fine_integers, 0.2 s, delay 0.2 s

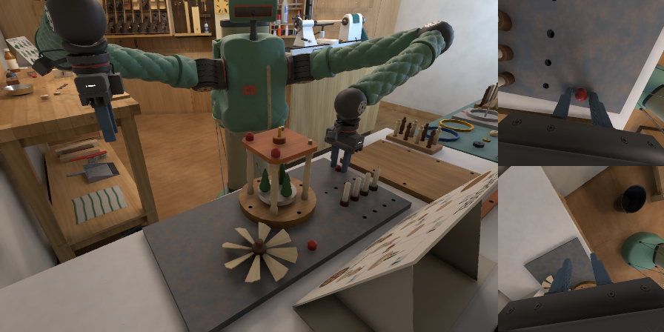R 817 -489 1069, 0 0 -100, -99 -10 0, 35. L 704 127 834, 0 -1 -100, -93 -36 1, 32. Camera 1395 -320 1287, -85 18 -50, 22 98 -2
81668,-48878,106944,23338,-21010,38,3533,70383,12701,83422,25805,-17793,-3,3245

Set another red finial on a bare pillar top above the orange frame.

81647,-48885,106963,23332,-21005,52,3533,70375,12683,83450,25805,-17796,-4,0
